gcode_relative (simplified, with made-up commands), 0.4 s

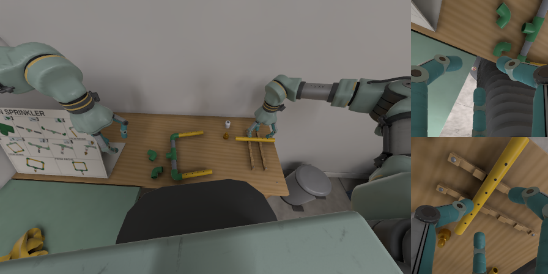R 494 -317 81, 0 0 -100, -99 17 0, 60, tips 0 -17 146, 42 24 146, -42 24 147. L 398 261 228, 0 0 -100, 69 -72 0, 50, tips 0 33 146, 29 -16 147, -28 -16 146. Base. Head -7 53. Camera 100 -9 602, 60 -7 -80, -12 -99 0

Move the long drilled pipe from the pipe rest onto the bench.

T1 G91 G1 X-0.1 Y1.3 Z-35.8 A0.0 B0.1 C-0.5 S60.2
T2 G91 G1 X0.0 Y0.0 Z0.0 A0.0 B0.0 C0.0 S49.6
